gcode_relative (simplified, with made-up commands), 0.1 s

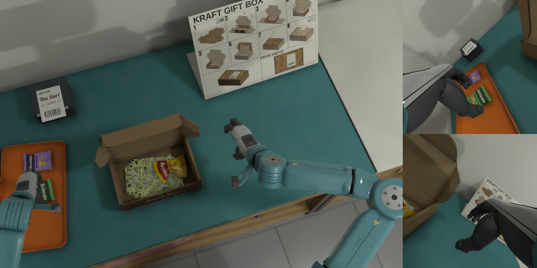R 596 -220 133, 28 13 -95, 96 -2 28, 62, tips 15 9 125, 21 85 125, 4 85 125. L 622 344 118, -1 -1 -100, -100 -4 1, 56, tips 15 -11 125, 21 -82 125, 4 -82 125. Base. Camera 180 9 1338, 36 -12 -93, -30 -95 0

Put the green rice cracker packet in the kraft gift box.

T1 G91 G1 X0.0 Y0.0 Z0.0 A0.0 B0.0 C0.0 S61.9
T2 G91 G1 X7.2 Y11.0 Z-12.4 A0.0 B0.0 C0.0 S56.6
